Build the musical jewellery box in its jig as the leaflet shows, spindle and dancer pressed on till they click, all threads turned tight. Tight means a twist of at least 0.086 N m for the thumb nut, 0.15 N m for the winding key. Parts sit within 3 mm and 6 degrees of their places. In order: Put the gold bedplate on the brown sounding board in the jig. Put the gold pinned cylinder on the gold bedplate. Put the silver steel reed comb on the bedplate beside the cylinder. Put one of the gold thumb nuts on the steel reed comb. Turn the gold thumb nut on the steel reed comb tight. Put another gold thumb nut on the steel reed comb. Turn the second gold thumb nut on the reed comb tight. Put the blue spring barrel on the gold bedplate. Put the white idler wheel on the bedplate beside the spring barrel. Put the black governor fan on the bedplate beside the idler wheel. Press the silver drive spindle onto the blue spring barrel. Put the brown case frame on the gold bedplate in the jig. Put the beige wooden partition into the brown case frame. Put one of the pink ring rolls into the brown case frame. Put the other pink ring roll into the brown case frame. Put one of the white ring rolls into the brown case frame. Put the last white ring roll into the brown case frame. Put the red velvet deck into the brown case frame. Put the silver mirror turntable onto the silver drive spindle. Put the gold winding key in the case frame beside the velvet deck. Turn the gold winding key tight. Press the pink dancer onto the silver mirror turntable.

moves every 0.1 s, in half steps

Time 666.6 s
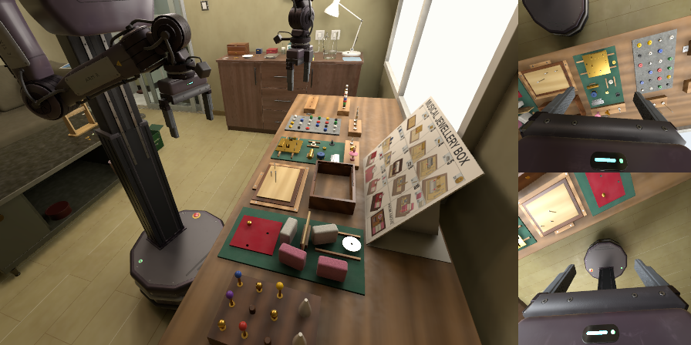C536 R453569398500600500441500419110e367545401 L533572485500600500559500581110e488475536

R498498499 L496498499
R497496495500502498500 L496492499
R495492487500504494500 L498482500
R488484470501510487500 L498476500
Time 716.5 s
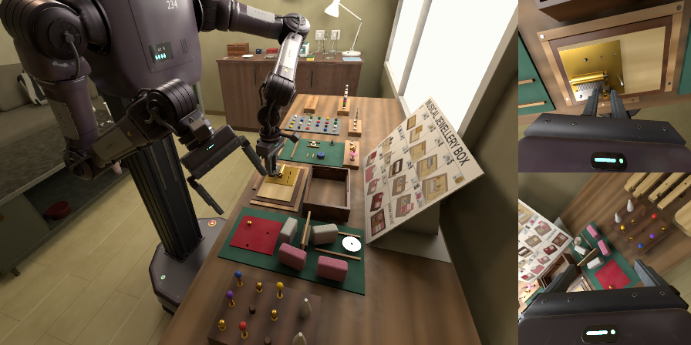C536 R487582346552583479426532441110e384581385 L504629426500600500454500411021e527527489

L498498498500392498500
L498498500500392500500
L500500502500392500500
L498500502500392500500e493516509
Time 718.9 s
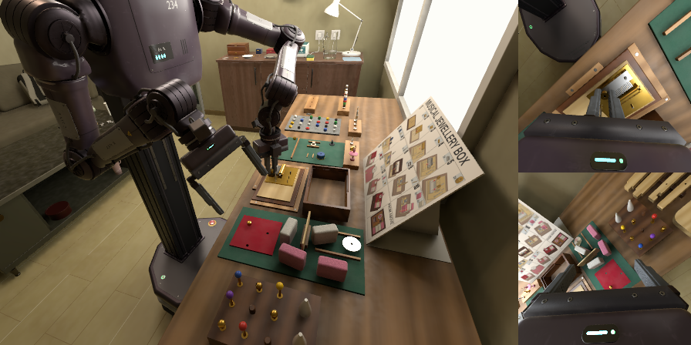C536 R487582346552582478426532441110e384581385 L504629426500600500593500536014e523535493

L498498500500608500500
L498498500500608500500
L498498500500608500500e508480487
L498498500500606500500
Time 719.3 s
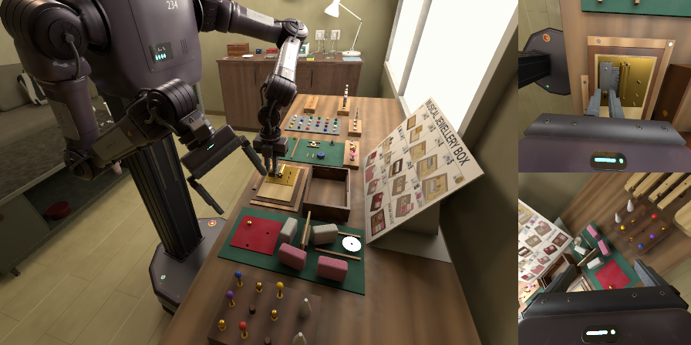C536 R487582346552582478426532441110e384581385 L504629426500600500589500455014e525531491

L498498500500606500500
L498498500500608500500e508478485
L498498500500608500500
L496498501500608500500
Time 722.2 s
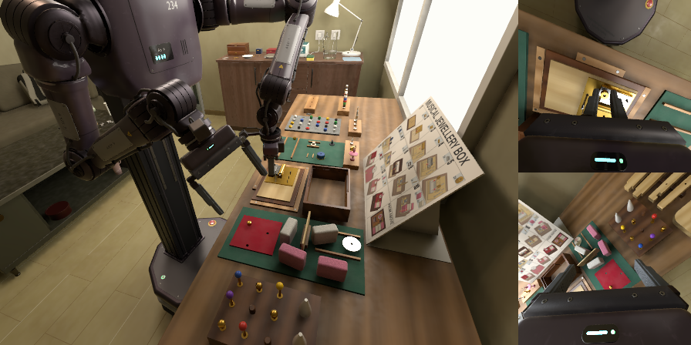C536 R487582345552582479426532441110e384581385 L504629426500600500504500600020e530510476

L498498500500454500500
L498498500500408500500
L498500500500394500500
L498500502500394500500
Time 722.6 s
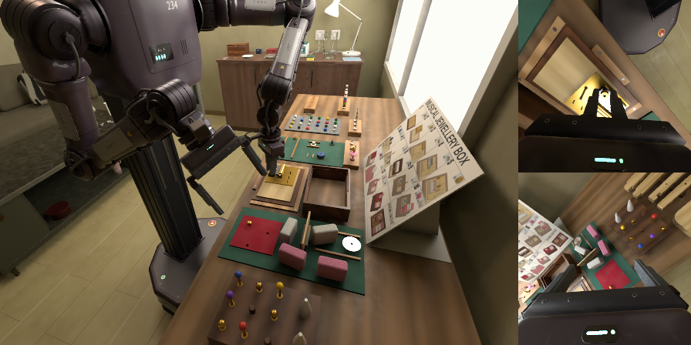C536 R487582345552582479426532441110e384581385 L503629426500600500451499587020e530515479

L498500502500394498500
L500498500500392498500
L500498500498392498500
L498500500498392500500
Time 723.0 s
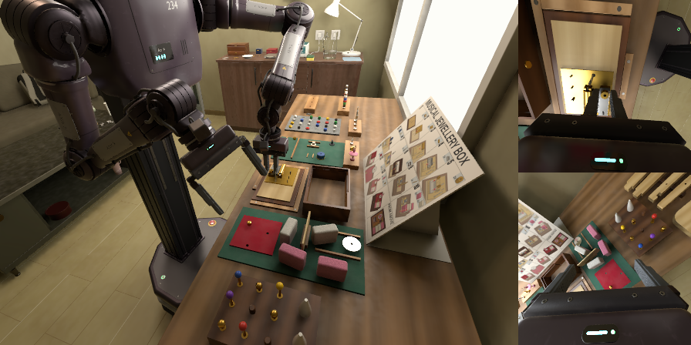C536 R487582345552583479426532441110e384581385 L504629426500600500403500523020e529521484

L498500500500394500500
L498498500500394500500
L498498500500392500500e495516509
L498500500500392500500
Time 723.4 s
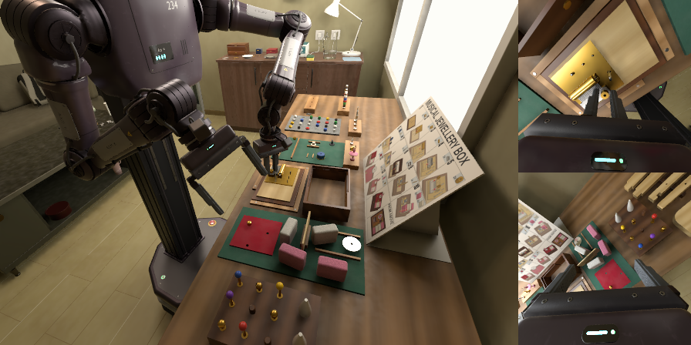C536 R487582345552583479426532441110e384581385 L504629426500600500411500454020e527526488

L498500500500394498500
L498500500500394500500
L498498500500392500500
L498498502500392500500
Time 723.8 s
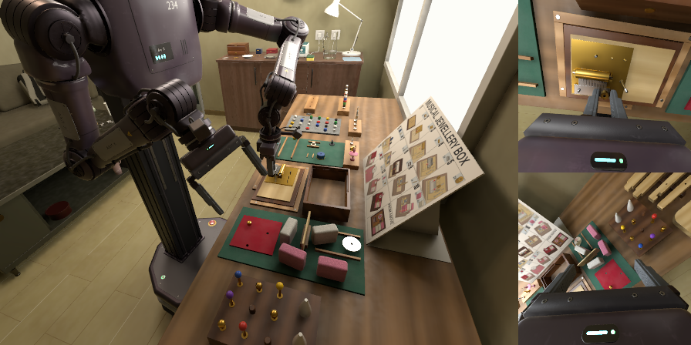C536 R487582345552582479426532441110e384581385 L504629426500600500473500404020e526531490

L498500500500392500500e495512505
L498500500500392500500
L498498498500394498500
L498498500500394498500
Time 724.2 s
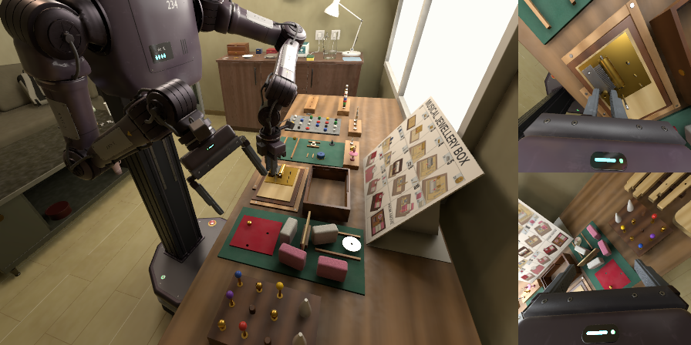C536 R487582345552582478426532441110e384581385 L504629426500600500561500421020e524534492

L498500500500392500500
L500500500500392500500
L500498500500394500500e502498498
L498498500500392500500
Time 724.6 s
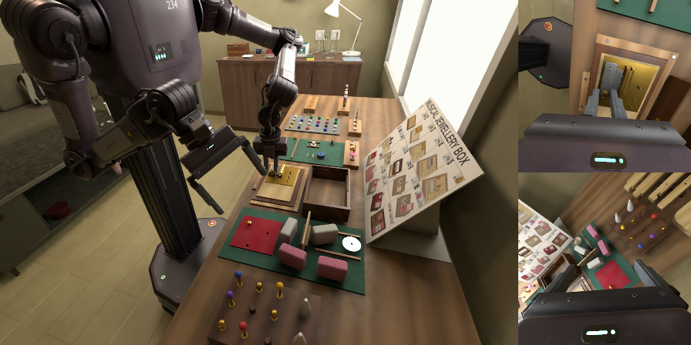C536 R487582346552583478426532441110e384581385 L504629426500600500598500481020e523537493

L498498500500392500500e500500500
L496500502500394500500e504494498
L498498500500394500500
L498500500500400500492e496510502
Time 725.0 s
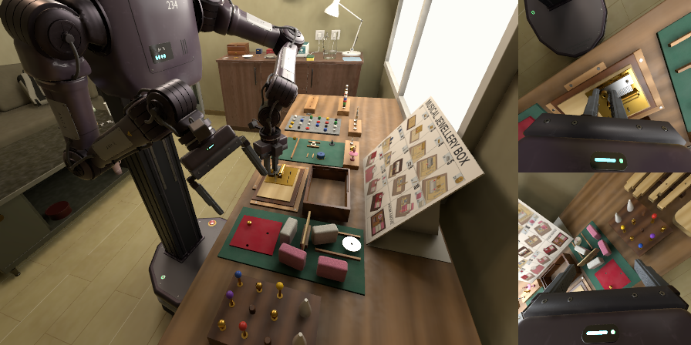C536 R487583345552583479426532441110e384581385 L504629426500600500575500567020e522537493

L498500500500438500500
L498498500500478500500
L498498502500496500494
hold
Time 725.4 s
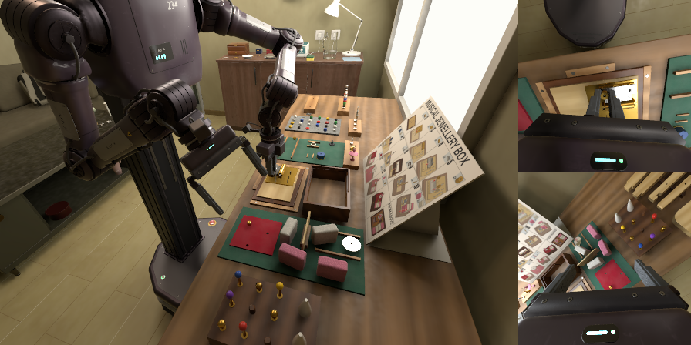C536 R487582345552583479426532441110e384581385 L504629426500600500553500585014e522538494

L498498500500502498494
L498498500500508500500
L498498500500546500500
L498498500500586500500
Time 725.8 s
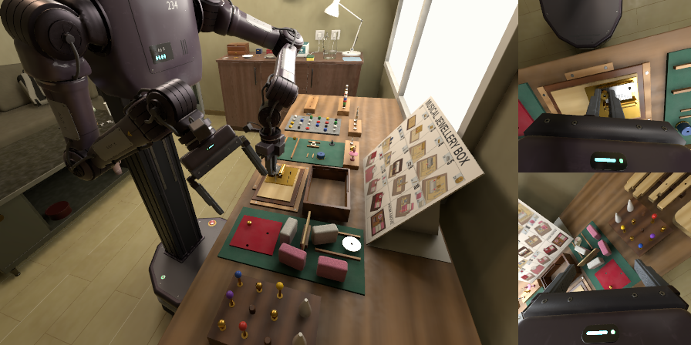C536 R487582345552582478426532441110e384581385 L504629426500600500565500576014e522538493

L498498500500604500500e509480491
L498498500500608500500
L498498500500608500500
L498498500500606500500
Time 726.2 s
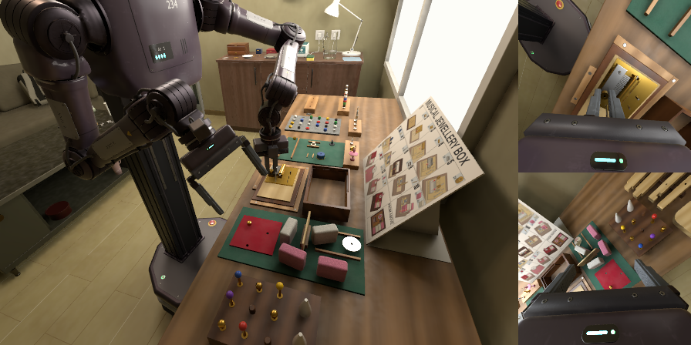C536 R487582345552582478426532441110e384580385 L504629426500600500600500505014e524534492

L498498500500608500500e511478489
L498498500500608500500
L498498500500606500500
L498498500500606500500
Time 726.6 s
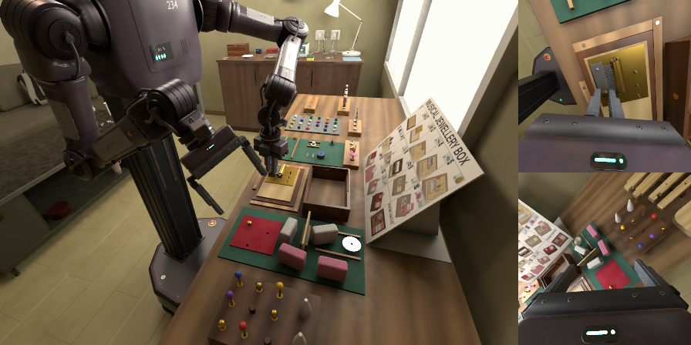C536 R487582345552583479426532441110e384581385 L504629426500600500572500431014e526530490

L498498500500608500500e508478485
L498498500500608500500
L498498500500608500500
L498498502500606500500e506476481
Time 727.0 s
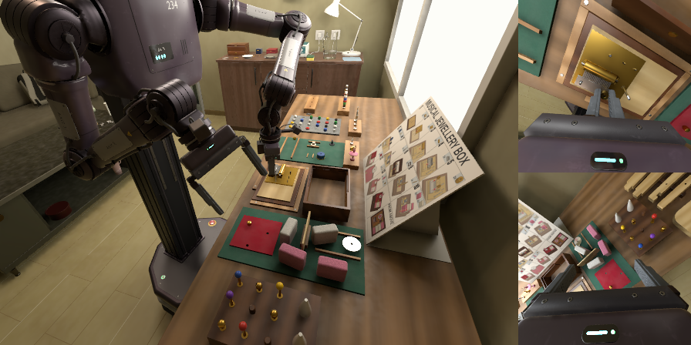C536 R487582345552583478426532441110e384581385 L504629426500600500508500400014e527525487

L498498502500606500500
L498498502500608500500
L498498500500608500500
L498498500500608500500
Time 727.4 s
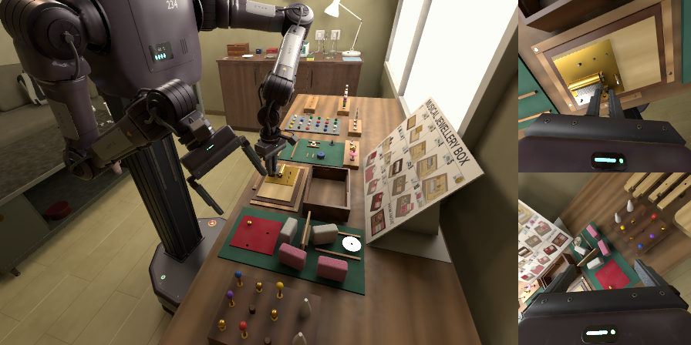C536 R487582345552582478426532441110e384581385 L504629426500600500425500434014e529520484

L498498502500606500500e505470477
L498498502500606500500
L498498502500608500500
L498498502500608500500e499496492
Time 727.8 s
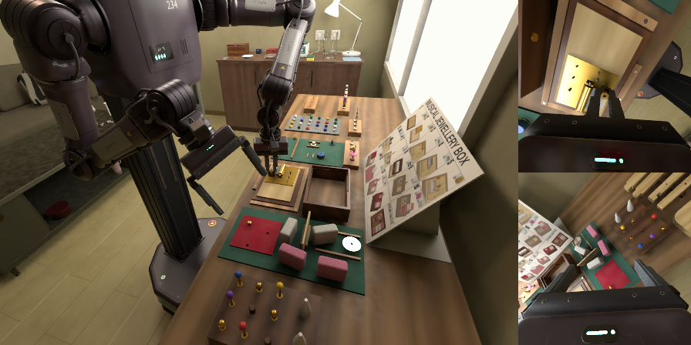C536 R487583345552583479426532441110e384581385 L504629426500600500400500510014e530514479

L498498502500606498500e498506500
L498498502500608500500e500502502
L498498502500608500500e500498498
L498498502500608500500e500498498
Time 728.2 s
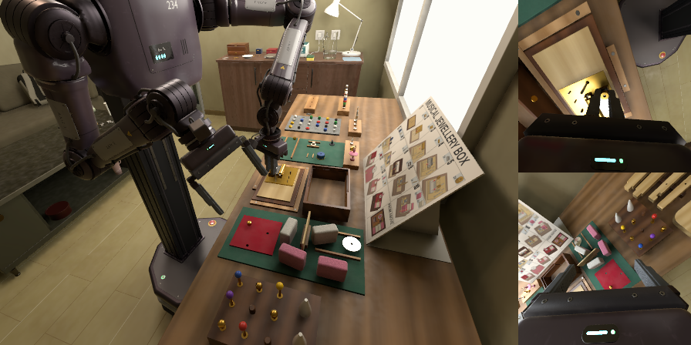C536 R487582345552582479426532441110e384581385 L504629426500600500439500579014e530514479

L498498500502608500500
L498498500502598500510
L498498500500562500506
hold
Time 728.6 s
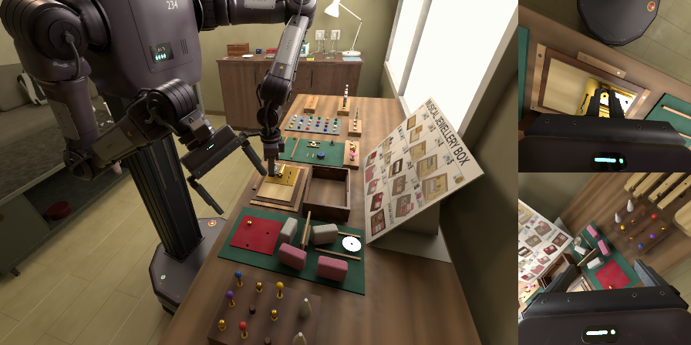C536 R487582345552582479426532441110e384581385 L504629426500600500502500600014e530511477

hold
L500498502500500500500
hold
L498498500
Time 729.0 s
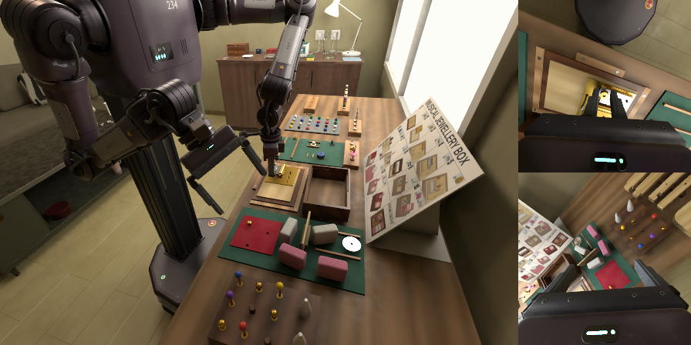C536 R487582345552582478426532441110e384581385 L504629426500600500504500600020e530511477

hold
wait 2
L498498500500454500500
L498500500500408500500
L500500502500394498500
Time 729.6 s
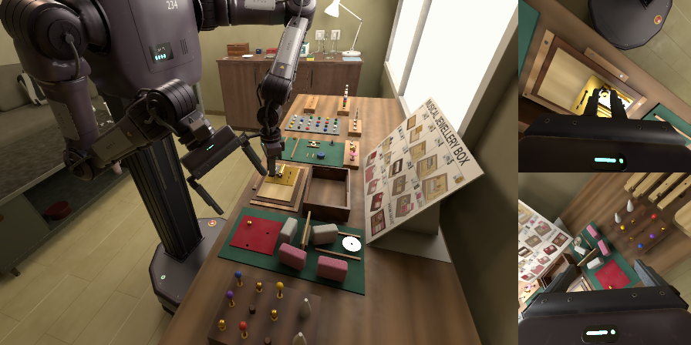C536 R487582345552582479426532441110e384581385 L503629426500600500479500598020e530514479

L500500502500394498500
L498500500500392500500
L498498500500392500500
L498498500500392500500
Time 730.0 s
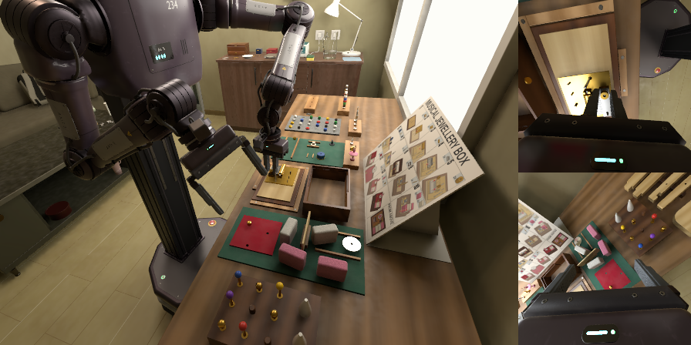C536 R487582345552582479426532441110e384581385 L504629426500600500410500543020e529520484

L498500500500394500500e496520513
L498500502500394498500
L498498500500392498500
L498498500500392500500
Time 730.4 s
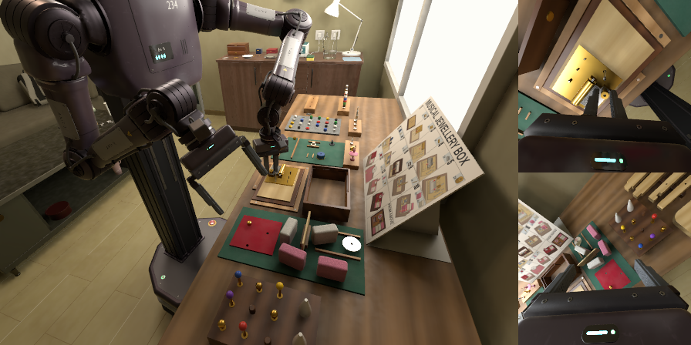C536 R487582345552582479426532441110e384581385 L504629426500600500407500463020e527525487

L498500500500394500500
L498500500500392498500e495516509
L498500500500392498500
L498498500500394500500
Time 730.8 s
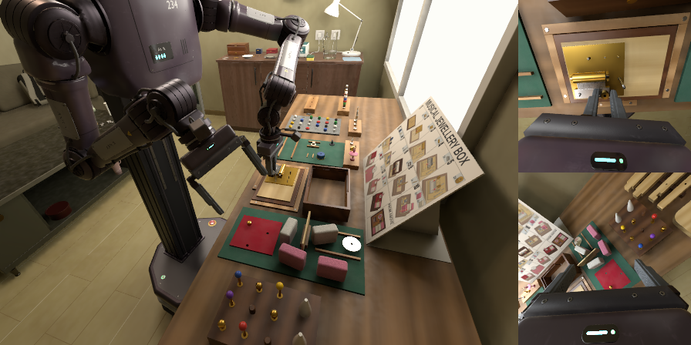C536 R487582345552582478426532441110e384581385 L504629426500600500464500407020e526529489

L498498500500394500500
L498500500500392500500
L498500500500392500500
L500498500500394498500e495512507
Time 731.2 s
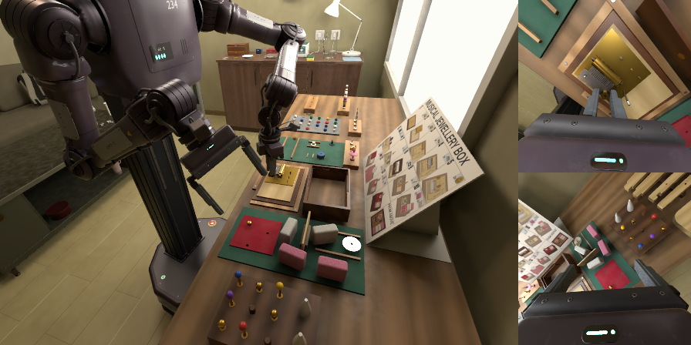C536 R487582345552583479426532441110e384581385 L503629426500600500535500406020e524534492

L498498500500394498500
L498500500500392500500
L498500502500392500500e495512505
L498498500500392500500e502498498
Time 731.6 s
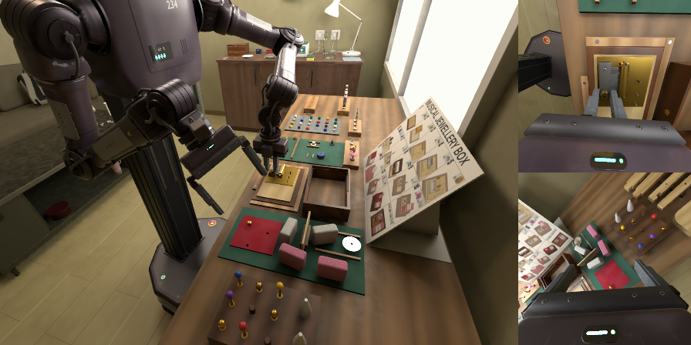C536 R487582345552582479426532441110e384581385 L504629426500600500592500462020e522537493

L498498498500394500500
L498500500500392500500e502498498
L498500500500392498500e504494498
L500498500500394498500
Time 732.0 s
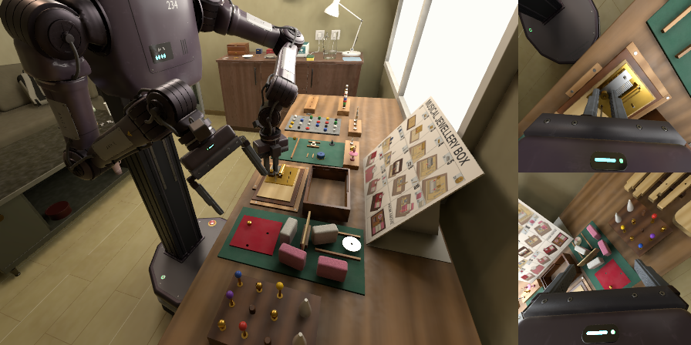C536 R487582345552583479426532441110e384581385 L504629426500600500591500542020e523537493

L496498501500402500492
L498498500500438500500
L498500502500478500500
L498500500
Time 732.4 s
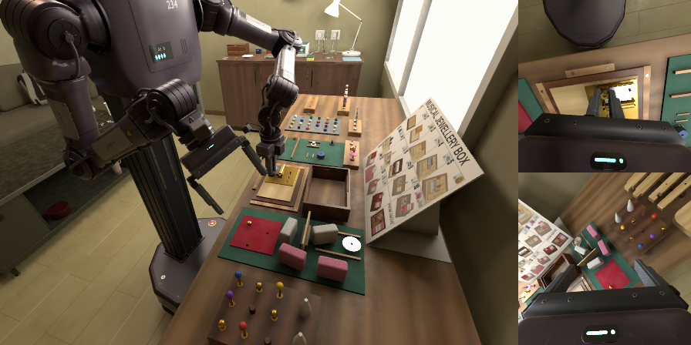C536 R487582345552582478426532441110e384581385 L504629426500600500553500585013e521539494

L498500500500500500495
hold
L498500500500508500495
L498500500500546500500e507488495
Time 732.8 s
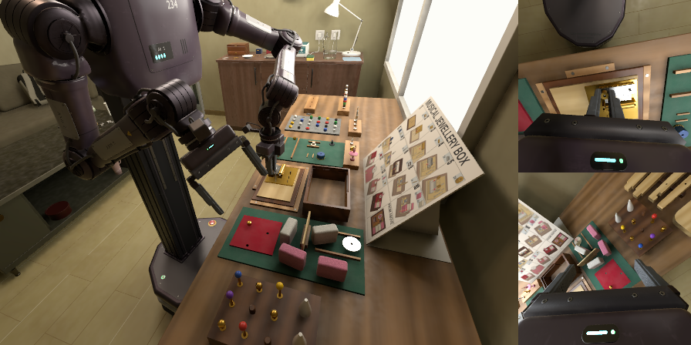C536 R487582346552582478426532441110e384581385 L504629426500600500555500584013e521539494

L498500500500586500500
L498500500500604500500
L498500500500608500500
L498500500500608500500e511480491
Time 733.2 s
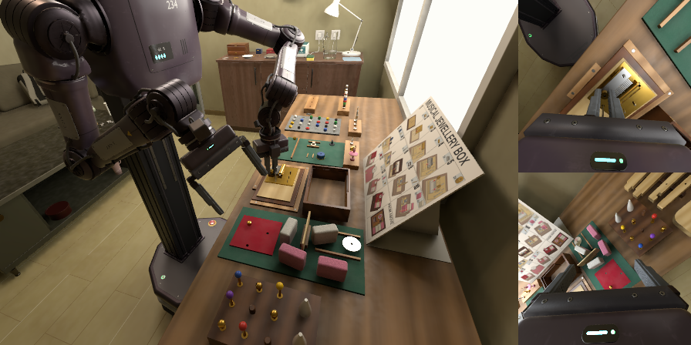C536 R487582346552582479426532441110e384581385 L504629426500600500597500525013e523535493

L498500500500608500500
L498500500500608500500
L498500500500606500500
L498500500500606500500e508478485
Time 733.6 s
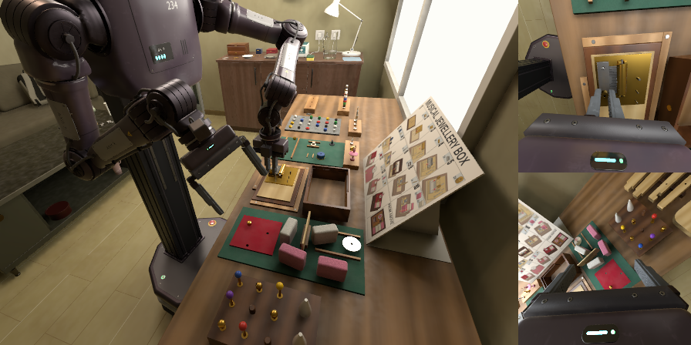C536 R487582345552583478426532441110e384581385 L504629426500600500585500447013e525531491

L498500500502608500500
L498500500502608500500
L498500500500606500500
L498500500500606500500e508476487
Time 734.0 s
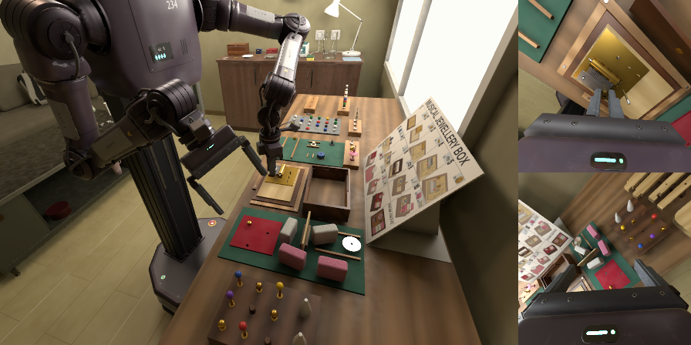C536 R487582345552582478426532441110e384581385 L504629426500600500518500402013e527527488

L498500500500608500500
L498498500500608500500
L498498500500608500500
L498498502500608500500e506474481
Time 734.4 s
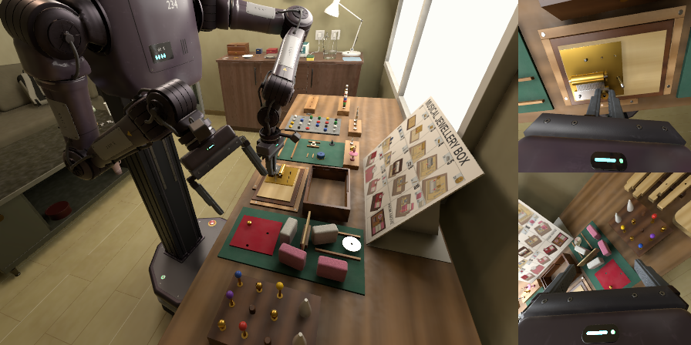C536 R487583345552583478426532441110e384581385 L504629426500600500440500420013e528522485

L498498502500606500500
L498498502500606500500
L498498500502608500500
L498498500502608500500
